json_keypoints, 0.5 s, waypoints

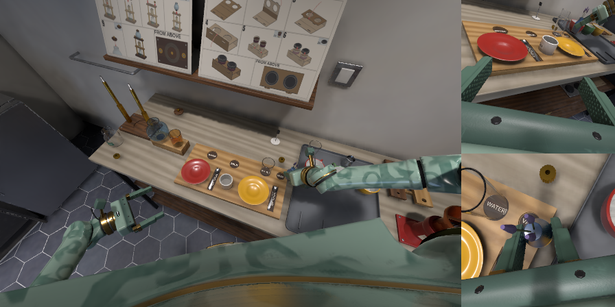R 390 -320 78, 57 8 -82, 13 -99 0, 32. L 344 216 119, 41 -89 -19, -89 -43 12, 110. Base. Camera 89 -13 725, 56 -10 -82, -17 -98 0
{"right": {"points": [321.1, -328.6, 176.6, 386.2, -293.6, 78.5, 393.0, -345.4, 78.4]}, "left": {"points": [295.0, 323.1, 142.4, 285.6, 187.9, 126.9, 401.9, 244.0, 111.8]}, "base": [0.0, 0.0, 0.000]}

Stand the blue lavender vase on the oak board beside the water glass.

{"right": {"points": [340.5, -308.0, 160.5, 406.1, -276.9, 62.4, 411.9, -321.0, 62.4]}, "left": {"points": [294.9, 323.0, 142.7, 285.5, 187.8, 127.2, 401.8, 243.9, 112.1]}, "base": [0.1, -0.1, 0.001]}
